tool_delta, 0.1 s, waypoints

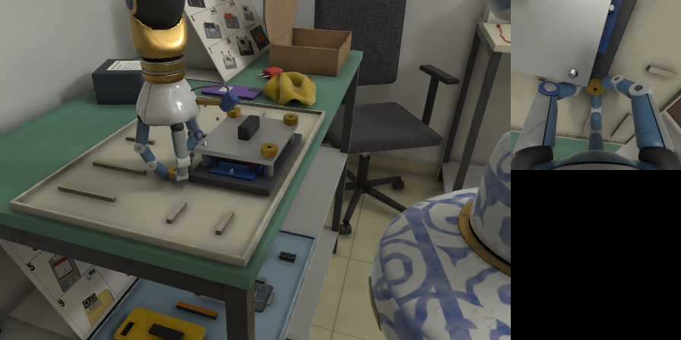R -127 327 559, 0 100 0, -56 0 -83, 21, tips 0 -19 145, 15 9 145, -16 10 145. Base. Camera 1208, 0 51 86, 100 1 0

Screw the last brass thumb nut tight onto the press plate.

R500500500501500499485t500505498i493496497m508495496 B500500500
